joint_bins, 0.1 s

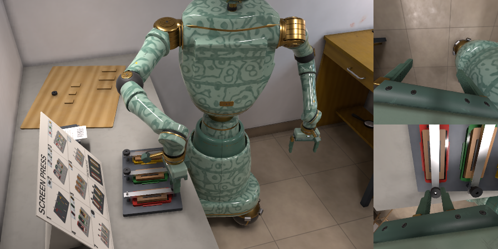R joints 89 28 -82 65 113 -106 141, 617 -216 861, 0 0 -100, -95 -32 0, 24. L joints -41 27 5 97 43 -54 13, 83 407 527, 1 0 -100, 0 -100 0, 110. Torso joints 267. Base. Camera 1432 -195 1744, -79 2 -61, 2 100 0

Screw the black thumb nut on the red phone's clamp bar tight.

131 128 122 128 131 132 152 44 128 128 128 128 128 128 128 255 128 128 128 128
